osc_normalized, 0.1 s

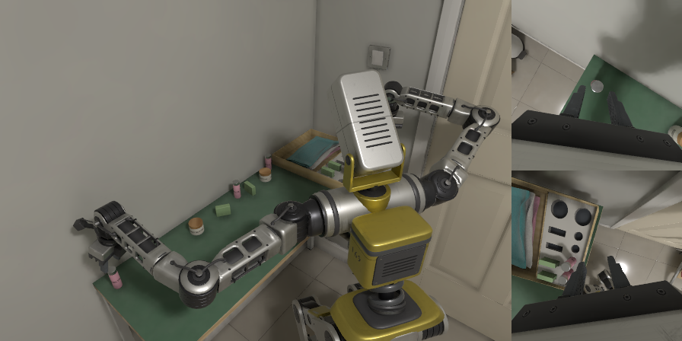R 420 -279 182, 16 -8 -98, -46 -89 -1, 40. L 173 726 114, 22 27 -94, 78 -63 0, 41. Base. Camera -637 465 886, 81 -18 -56, -26 -96 -6

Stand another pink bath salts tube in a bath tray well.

[0.000, 0.000, 0.000, 0.000, 0.000, 0.000, 0.28, 0.007, 0.003, -0.016, 0.000, 0.000, 0.000, 0.25, 0.000, 0.000, 0.000]
